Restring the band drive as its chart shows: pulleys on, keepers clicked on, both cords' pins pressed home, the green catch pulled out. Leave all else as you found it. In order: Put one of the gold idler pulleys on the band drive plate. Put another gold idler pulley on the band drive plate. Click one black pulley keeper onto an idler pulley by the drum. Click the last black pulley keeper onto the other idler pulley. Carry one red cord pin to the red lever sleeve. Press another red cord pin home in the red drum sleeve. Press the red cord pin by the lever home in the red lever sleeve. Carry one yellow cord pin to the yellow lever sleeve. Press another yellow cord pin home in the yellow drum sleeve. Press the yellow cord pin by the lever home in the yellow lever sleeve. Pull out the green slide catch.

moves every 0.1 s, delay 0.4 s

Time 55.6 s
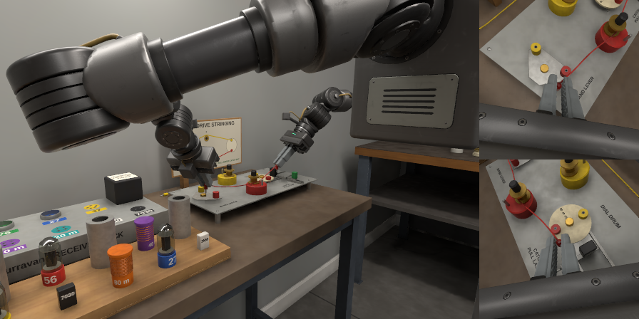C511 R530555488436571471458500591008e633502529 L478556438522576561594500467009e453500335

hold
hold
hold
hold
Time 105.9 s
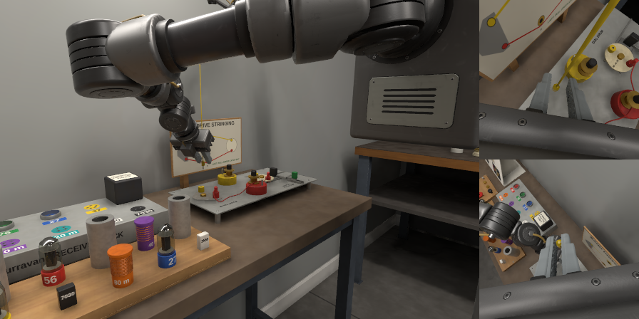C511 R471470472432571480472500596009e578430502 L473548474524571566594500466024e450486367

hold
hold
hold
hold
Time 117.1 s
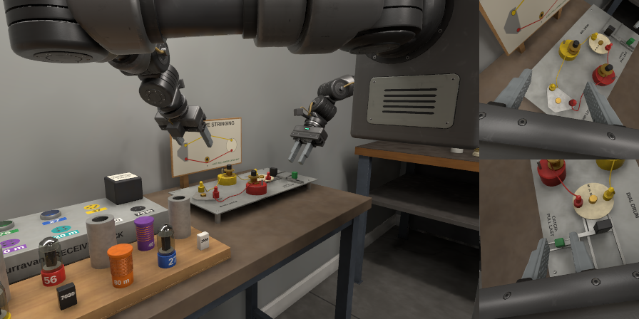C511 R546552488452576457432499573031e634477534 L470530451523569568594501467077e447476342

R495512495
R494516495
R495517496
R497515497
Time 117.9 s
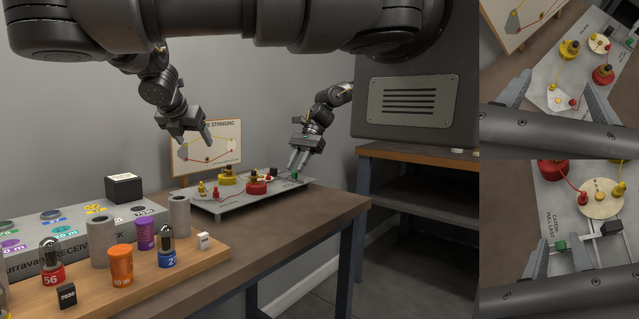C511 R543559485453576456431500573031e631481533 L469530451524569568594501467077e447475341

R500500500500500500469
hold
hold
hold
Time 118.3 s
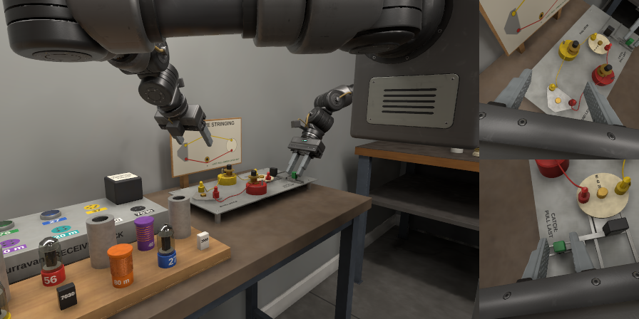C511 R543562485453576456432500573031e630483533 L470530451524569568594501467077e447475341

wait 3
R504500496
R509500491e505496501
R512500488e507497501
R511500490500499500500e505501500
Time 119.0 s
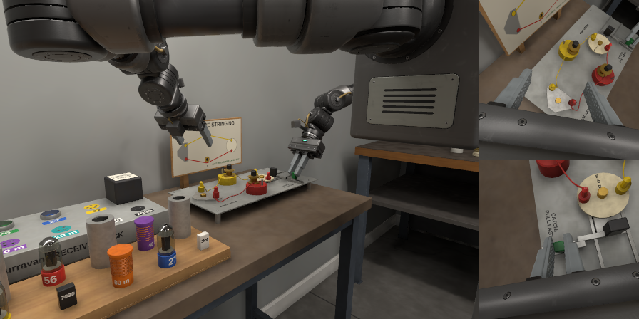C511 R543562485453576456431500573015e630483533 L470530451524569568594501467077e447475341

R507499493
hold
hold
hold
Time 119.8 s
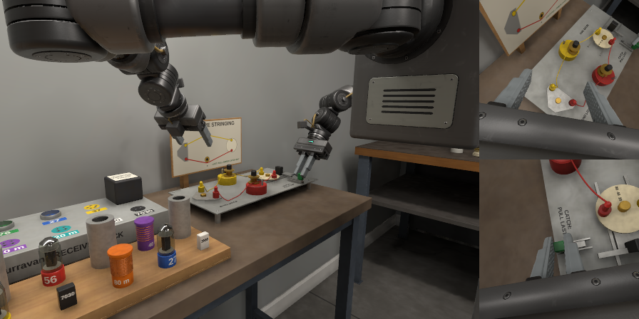C511 R547562480453576456432500573015e633483533 L469530451524569568594501467077e447475341

R501500500
L500500500
R501494502
R503485504500500500540
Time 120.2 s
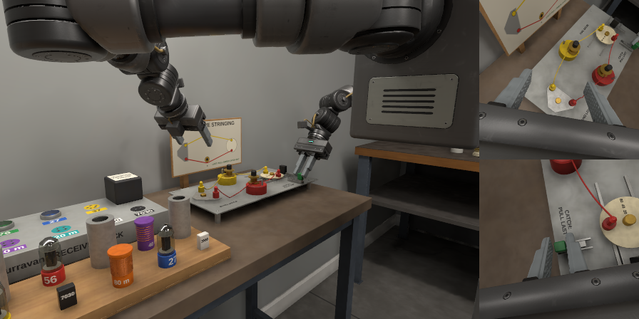C511 R547562480453576456431500573028e633483533 L469530451524569568594501467077e447475341

R506473506500500500540
R509462509500500500532
R511456510
R512456512
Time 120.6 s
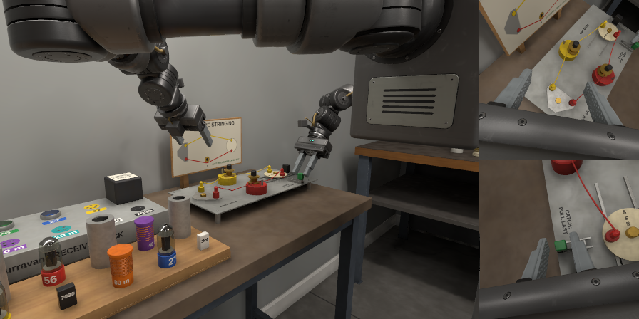C511 R548560481453576456431500572038e633482533 L469530451524569568594501467077e447475342

R510465510
R507475507
R504486503e506488499
R501495501
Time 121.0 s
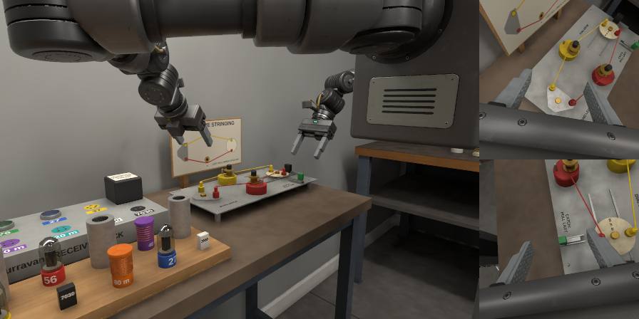C511 R552544485453576456431500573077e640473534 L470530451524569568594501467077e447475342

hold
hold
hold
R501500500
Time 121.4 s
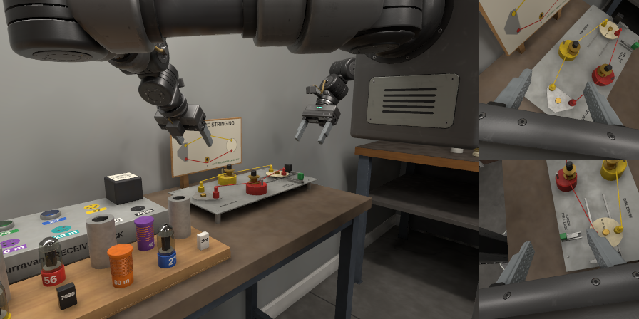C511 R554535487453576456431500573077e646466533 L470530451524569568594501467077e447475342

hold
hold
hold
hold
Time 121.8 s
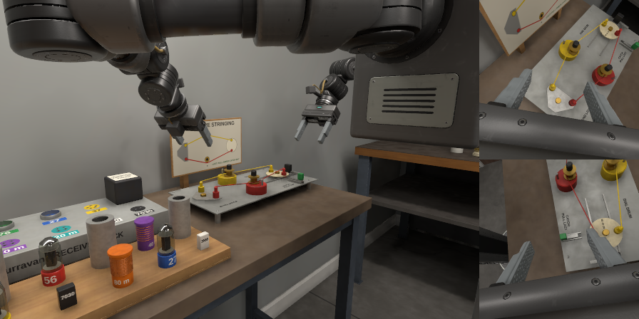C511 R554535487453576456431500572077e646465533 L469530451524569568594501467077e447475342

hold
hold
hold
hold
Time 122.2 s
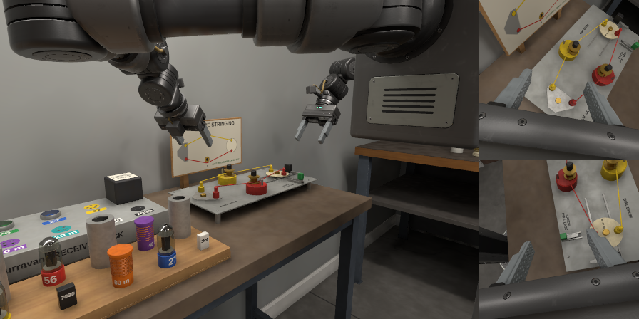C511 R555535487453576456431500572077e646465533 L469530451524569568594501467077e447475342

done
